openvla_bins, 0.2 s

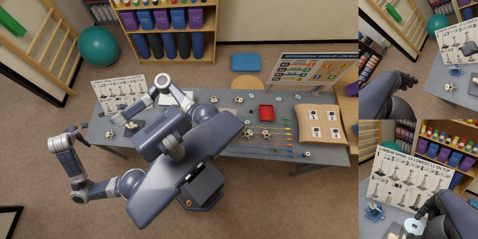R -378 -30 1177, -25 38 89, 3 -92 39, 16, tips 16 24 125, 15 65 126, 6 43 67, -10 42 59, -21 40 54. L -501 93 937, 14 39 91, 67 64 -38, 96, tips 15 12 123, 21 -106 124, 4 -106 125, -13 -107 122, -28 -104 102. Base. Camera 1305, -14 -39 -91

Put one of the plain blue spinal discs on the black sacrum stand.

118 127 131 128 130 131 4 128 128 128 128 128 128 128 128 128 128 128 128 128 128 128 128 128 128 128 128 128 255 128 128 128 128 128 128 128 128 128 128 128 128 128 128 128 128 128 128
